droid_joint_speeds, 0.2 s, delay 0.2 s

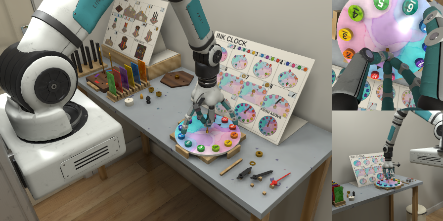R joints -7 47 106 0 27 -57, 561 60 74, 0 0 -100, 46 89 0, 8, tips 0 -12 146, 90 -29 145, 8 10 146, -6 9 146, -89 -29 145. Torso joints 812. Base. Camera -62 -584 721, 48 68 -55, 79 -61 -7

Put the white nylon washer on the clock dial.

[0.00, 0.11, -0.05, 0.00, -0.06, 0.00, 1.00, 0.000, 0.000, 0.000, 0.000, 0.000, 0.000, 0.000, 0.000, 0.000, 0.000, 0.000, 0.000, 0.000, 0.000, 0.000, 0.000, 0.000, 0.000, 0.00]
